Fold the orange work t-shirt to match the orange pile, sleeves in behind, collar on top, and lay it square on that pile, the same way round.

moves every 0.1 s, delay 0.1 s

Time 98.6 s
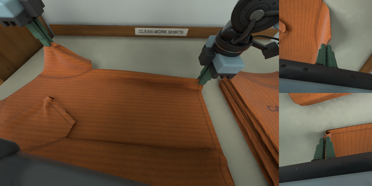C552 R550569318500599513495513401005e608509260 L423548340500599513505487599004e371520280 E512552

R500496491503500499500e507504495 L498484477502500500500e490491484
R500496491502500499500e506505496 L498486477502500500500e491495486
R500496491502500500500e506504496 L499487478502500500500e492497487
R499496492502500500500e506502495 L499488479502500500500e492496487
R499497492502500500500 L499489480502500500500e494495488
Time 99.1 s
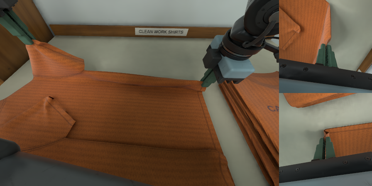C552 R550566313501598517495518402005e612511257 L422540327501598518505482598004e366517273 E512552

R500498493502500500500 L499491482e494496489
R500498494e504503497 L499492486501500500500e495496490
Re502504500 L499496492
R500500499
L500500500
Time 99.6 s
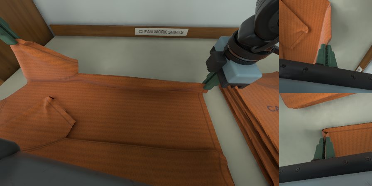C552 R550565309501598521495521402005e613512256 L421535318501598521505479598004e364515268 E512552

hold
hold
L500500501
R500500501 L500500502 B499500500
R501500503 L501500503 B498500500
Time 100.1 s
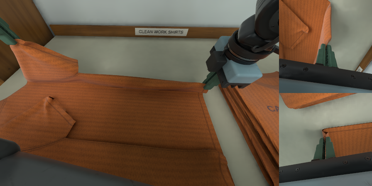C552 R550565309501598521495521402005e614512256 L421535318501598521505479598004e364515268 E512552

R501500504 L502500503 B496501500
R502500504 L502500504 B495501500
R502500505 L502500505 B494501500
R503500507 L503500507 B493501500
R503500508 L503500508 B491502500
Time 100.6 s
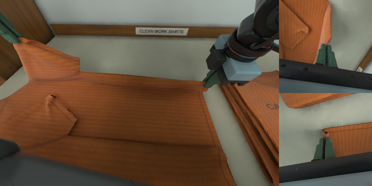C552 R550565311501598521495521402005e613512256 L422535320501598521505479598004e365514269 E512552

R503500509 L503500509 B490502500
R503500510 L503499509 B490502500
R504500511 L504500511 B489502500
R505500512 L505500512 B488502500
R504500512 L505500512 B487502500
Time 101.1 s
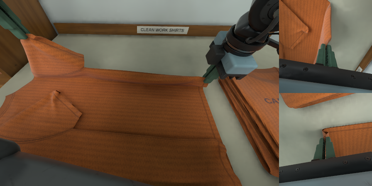C552 R552565316501598520495520402005e612513258 L424535325500598521505479598004e367512271 E512552

R505500512 L505500512 B486502499
R505500513 L505500513 B486502499
R505500514 L505500514 B485502500
R505500515 L505500515 B484503500
R506499515 L505500515 B484503500
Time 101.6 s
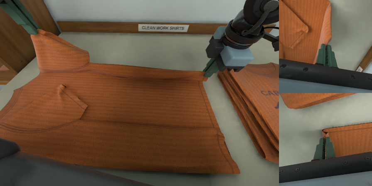C552 R555565323501598520495520402005e611514260 L427535332501598521505479598004e371509275 E512552

R506499515501499500500 L506500515 B484503500
R506501517 L507500516e509499510 B484503500
R506501517 L506500516 B483503500
R506500516 L505500516 B483502500
R506499515 L506500515 B483502500
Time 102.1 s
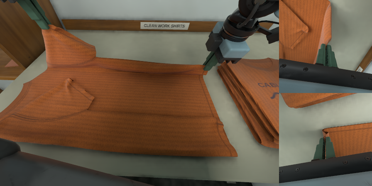C552 R558565332501598521496521402005e608516263 L430535340500598521505479598004e376508280 E512552

R506499516 L507500515 B483503499
R506500516 L506500516 B483503499
R505500516e492499506 L505500516500499499500 B484503500
R506500515 L506500515 B484503500
R506500515 L505500515 B485503500
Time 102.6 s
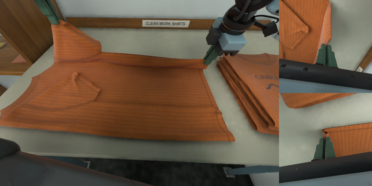C552 R561565341501598521496521402005e605517266 L433535349501598520504480598004e383506285 E512552

R505500514 L505500514 B485502500
R504500514 L505500513 B486502500
R505500513 L505500512 B486502500
R505500513 L505500513 B487502500
R504500512 L504500512 B488502500
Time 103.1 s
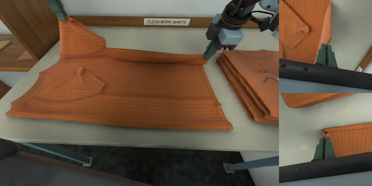C552 R564565348500598521496521402005e600518269 L436535356501598520504480598004e388505289 E512552

R504500511 L504500510 B489502500
R503500510 L504501510 B489502500
R503499508 L503500509 B491502500
R503500507 L503500507 B492501500
R503501507 L503500507 B493501500
